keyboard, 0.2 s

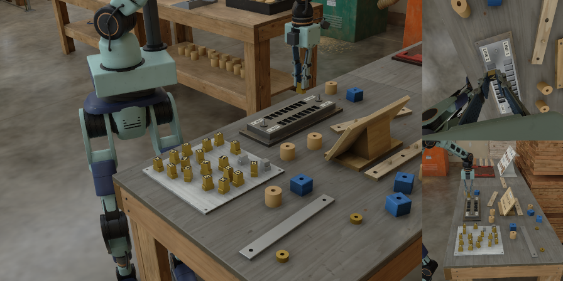R 246 598 1489, 0 100 -1, 62 0 -78, 19. Base. Camera 704, -3 47 88, 100 7 0

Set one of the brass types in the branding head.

> d4 f14 w5 x8
